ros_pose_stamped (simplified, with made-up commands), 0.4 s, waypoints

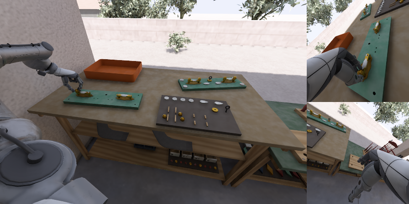R 501 -450 255, 0 0 -100, 100 0 0, 104, tips 9 -10 133, 25 112 135, 7 113 135, -11 113 131. L 453 784 67, -1 0 -100, -92 40 1, 17, tips 16 -33 135, 25 -67 135, 7 -66 136, -11 -46 60. Base. Head 29 39. Camera 128 44 483, 68 38 -63, 49 -87 0
right_pose: {position: {x: 0.5009, y: -0.4500, z: 0.2549}, orientation: {x: -0.707, y: -0.707, z: 0.001, w: 0.001}}
right_gripper: {position: 0.1037}
right_thumb: {thumb_x: 0.0088, thumb_y: -0.0100, thumb_z: 0.1331}
right_index: {index_x: 0.0249, index_y: 0.1122, index_z: 0.1349}
right_middle: {middle_x: 0.0065, middle_y: 0.1127, middle_z: 0.1353}
right_ring: {ring_x: -0.0114, ring_y: 0.1131, ring_z: 0.1313}
left_pose: {position: {x: 0.4528, y: 0.7843, z: 0.0671}, orientation: {x: 0.549, y: -0.836, z: -0.001, w: 0.006}}
left_gripper: {position: 0.0169}
left_thumb: {thumb_x: 0.0157, thumb_y: -0.0333, thumb_z: 0.1346}
left_index: {index_x: 0.0254, index_y: -0.0671, index_z: 0.1350}
left_middle: {middle_x: 0.0070, middle_y: -0.0657, middle_z: 0.1358}
left_ring: {ring_x: -0.0112, ring_y: -0.0464, ring_z: 0.0604}
base: {forward: 0.0000, left: 0.0000, turn_left: 0.000}
head: {pan: 0.513, tilt: 0.674}

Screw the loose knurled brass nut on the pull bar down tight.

right_pose: {position: {x: 0.5010, y: -0.4501, z: 0.2549}, orientation: {x: -0.707, y: -0.707, z: 0.000, w: 0.001}}
left_pose: {position: {x: 0.4518, y: 0.7845, z: 0.0670}, orientation: {x: 0.782, y: -0.623, z: -0.003, w: 0.002}}
left_gripper: {position: 0.0213}
left_thumb: {thumb_x: 0.0157, thumb_y: -0.0312, thumb_z: 0.1336}
left_index: {index_x: 0.0254, index_y: -0.0689, index_z: 0.1349}
left_middle: {middle_x: 0.0070, middle_y: -0.0685, middle_z: 0.1347}
left_ring: {ring_x: -0.0111, ring_y: -0.0459, ring_z: 0.0606}
head: {pan: 0.511, tilt: 0.675}
